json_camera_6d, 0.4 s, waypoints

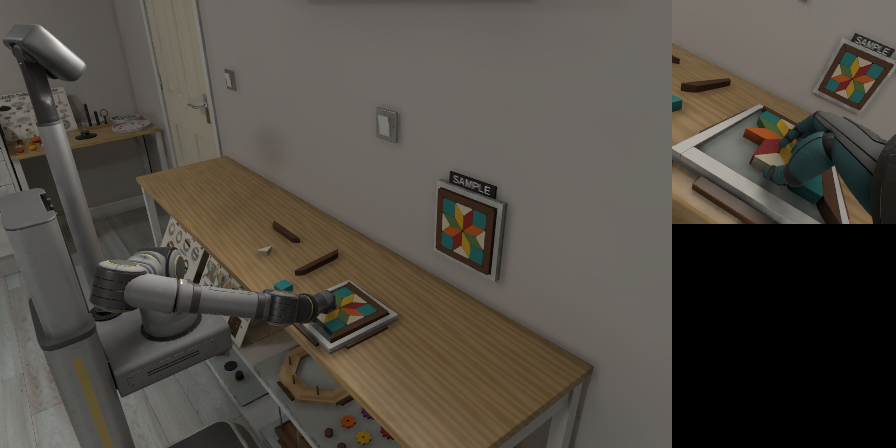R -34 217 1213, 2 57 82, 78 -52 35, 19, tips 12 17 105, 13 62 105, 5 36 62. Base. Camera 764, -5 -90 -44
{"arm": {"position": [-0.034, 0.217, 1.213], "rotation": [-0.626, -0.633, 0.456, 0.780, -0.519, 0.350], "gripper": 0.019, "thumb": [0.012, 0.017, 0.105], "index": [0.013, 0.062, 0.105], "middle": [0.005, 0.036, 0.062]}, "base": [0.000, 0.000, 0.000]}

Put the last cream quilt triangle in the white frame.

{"arm": {"position": [-0.036, 0.198, 1.205], "rotation": [-0.634, -0.627, 0.452, 0.773, -0.522, 0.361], "gripper": 0.029, "thumb": [0.012, 0.011, 0.105], "index": [0.013, 0.068, 0.105], "middle": [0.005, 0.037, 0.063]}, "base": [0.000, 0.000, 0.000]}
